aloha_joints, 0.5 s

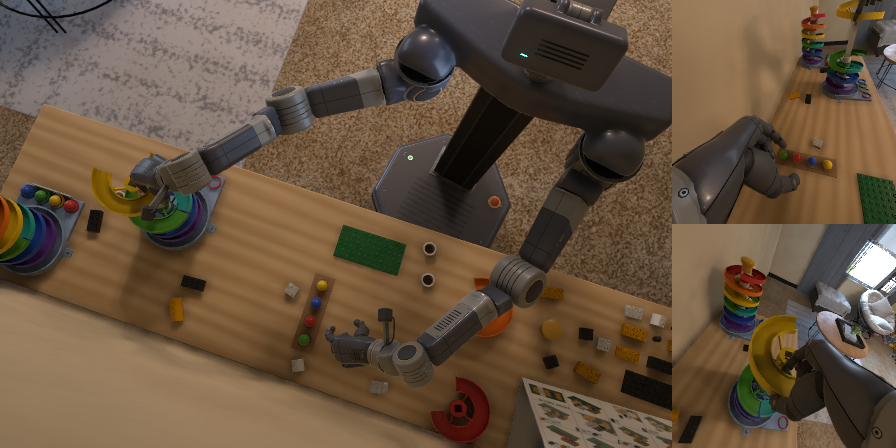R joints 45 85 -39 43 11 -94 71, 597 -606 1076, 21 -3 -98, -3 -100 2, 20, tips 16 22 124, 16 70 125, 6 45 63, -10 43 56, -22 42 51. L joints -6 79 -38 26 74 -75 -16, 639 -88 977, -35 -30 -89, -70 72 3, 27, tips 15 -17 125, 15 -76 126, 6 -43 74, -10 -40 66, -22 -39 60. Torso joints 546. Base. Camera 677 -87 2250, -19 -11 -98, -49 87 0
[-0.110, 1.377, -0.668, 0.458, 1.293, -1.306, -0.273, 0.28, 0.015, -0.017, 0.125, 0.015, -0.076, 0.126, 0.006, -0.043, 0.074, -0.010, -0.040, 0.066, -0.022, -0.039, 0.060, 0.779, 1.483, -0.687, 0.749, 0.191, -1.641, 1.235, 0.21, 0.016, 0.022, 0.124, 0.016, 0.070, 0.125, 0.006, 0.045, 0.063, -0.010, 0.043, 0.056, -0.022, 0.042, 0.051, 0.546, 0.000, 0.000, 0.000]

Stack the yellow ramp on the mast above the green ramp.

[-0.110, 1.378, -0.668, 0.458, 1.293, -1.306, -0.273, 0.28, 0.015, -0.017, 0.125, 0.015, -0.075, 0.126, 0.006, -0.043, 0.074, -0.010, -0.040, 0.066, -0.021, -0.039, 0.060, 0.800, 1.437, -0.731, 0.783, 0.213, -1.618, 1.270, 0.05, 0.018, 0.042, 0.119, 0.018, 0.051, 0.120, 0.006, 0.045, 0.063, -0.010, 0.044, 0.055, -0.022, 0.042, 0.051, 0.546, 0.000, 0.000, 0.000]
